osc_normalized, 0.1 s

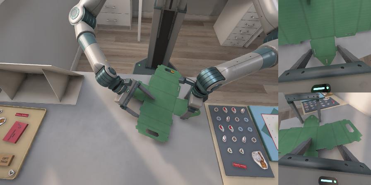R 681 -31 31, 12 76 -64, 94 -29 -16, 111. L 626 167 12, 0 -1 -100, -99 15 0, 112. Base. Camera 947 -45 644, -49 -6 -87, -20 98 4

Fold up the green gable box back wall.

[-0.045, 0.018, -0.014, -0.013, -0.019, 0.028, -0.73, 0.000, 0.000, 0.000, 0.000, 0.000, 0.000, -0.68, 0.000, 0.000, 0.000]
